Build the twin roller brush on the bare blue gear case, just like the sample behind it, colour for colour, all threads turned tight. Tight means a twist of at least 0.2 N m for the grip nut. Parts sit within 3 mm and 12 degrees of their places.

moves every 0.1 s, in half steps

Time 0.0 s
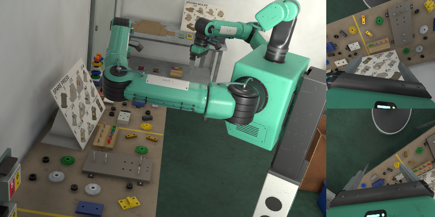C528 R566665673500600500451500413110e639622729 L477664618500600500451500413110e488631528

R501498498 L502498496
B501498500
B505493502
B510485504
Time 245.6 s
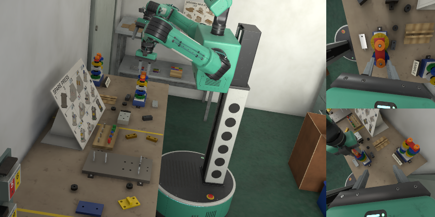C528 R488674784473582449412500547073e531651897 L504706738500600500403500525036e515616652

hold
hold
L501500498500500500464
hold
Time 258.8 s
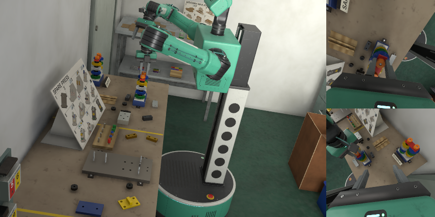C528 R488674784473582449412500547073e531651897 L504706739500600500600500510026e511627649

L502500496500566500500
L501500498
hold
L501500498499502502500
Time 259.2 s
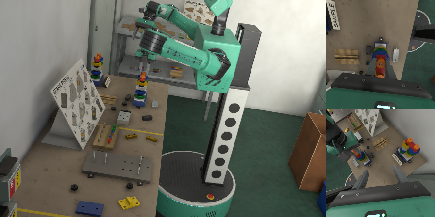C528 R488674784473582449412500547073e531651897 L504706738500600500598500482026e511629648

hold
hold
L501500498500514500500
L501500498500524500500
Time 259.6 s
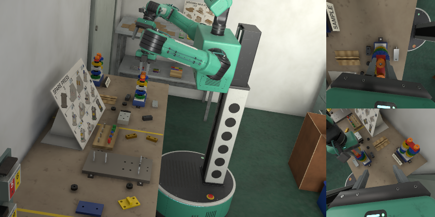C528 R488674784473582449412500547073e531651897 L504706738500600500597500476026e511629648

L501500498500518500500
hold
hold
hold
L501500498500502500517
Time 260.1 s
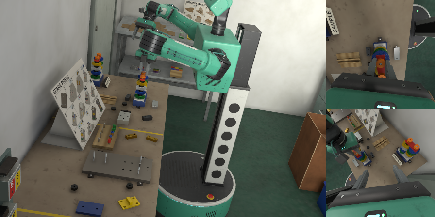C528 R488674784473582449412500547073e531651897 L504706738500600500596500471025e511630648

hold
hold
hold
L504498497
L503498481e510496485
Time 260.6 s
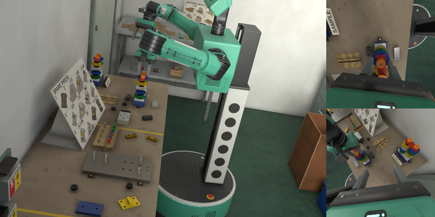C528 R488674784473582449412500547073e531651897 L504707738500600500595500470042e510630648

L502496465
L502496456
L501498453
L500500460
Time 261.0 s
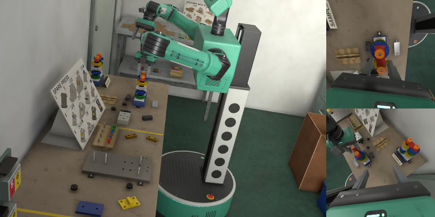C528 R488674784473582449412500547073e531651897 L504706730500600500595500470042e515630640

L501502467
L503500481
hold
hold
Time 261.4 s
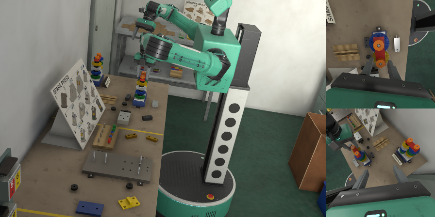C528 R488674784473582449412500547073e531651897 L504707725500600500595500470042e518631636

hold
L501500498500500500460
L501500498500500500460
L503498499500500500463
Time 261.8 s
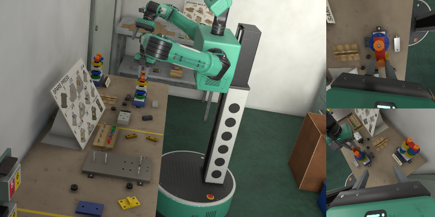C528 R488674784473582449412500547073e531651897 L504707725500600500595500470025e518631636

hold
L502498501501508503500
L503498499499546502500
L503498499500588500500e496514498
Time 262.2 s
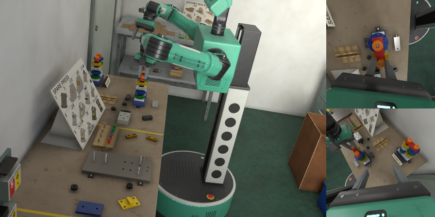C528 R488674784473582449412500547073e531651897 L504707725500600500591500458025e517632636

L503498499500610500500
L501498498500606500500
L501500498500566500500e498510499
L503500499500524500500
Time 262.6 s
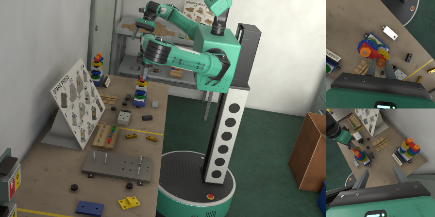C528 R488674784473582449412500547073e531651897 L504707725500600500545500411025e517635635

hold
hold
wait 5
L503500499500504500500
L503500499500520500500
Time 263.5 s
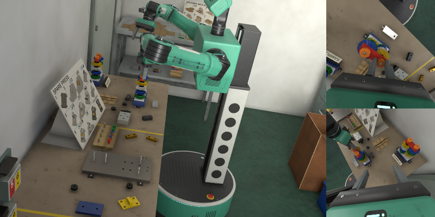C528 R488674784473582449412500547073e531652897 L504707725499600500543500410024e517635635

L503500499500534500500
L503500499500528500500
hold
hold
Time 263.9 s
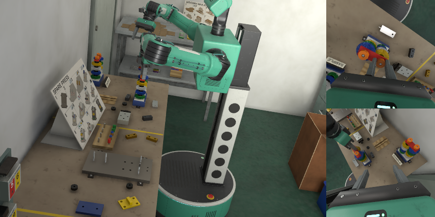C528 R488674784473582449412500547073e531652897 L504707725500600500529500404025e517636635

L503500499500504500517
hold
hold
hold
